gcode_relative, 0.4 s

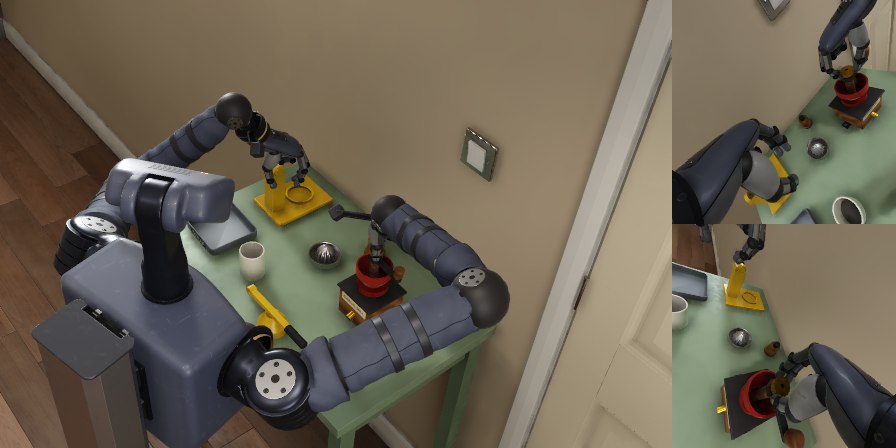R 559 -61 202, -1 0 -100, 84 54 -1, 21, tips 16 28 124, 24 65 125, 6 64 125, -10 43 56, -22 42 51. L 548 186 257, 0 0 -100, -85 52 0, 35, tips 15 -22 124, 24 -72 125, 6 -72 125, -10 -40 66, -21 -39 59. Base. Camera -521 -722 1449, 59 42 -68, 62 -78 5

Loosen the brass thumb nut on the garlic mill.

T1 G91 G1 X0.3 Y0.3 Z1.1 A-0.3 B0.0 C30.1 S5.7
T1 M100 (thumb) 0.1 2.1 -0.9
T2 G91 G1 X0.0 Y0.0 Z0.0 A0.0 B0.0 C0.0 S34.4
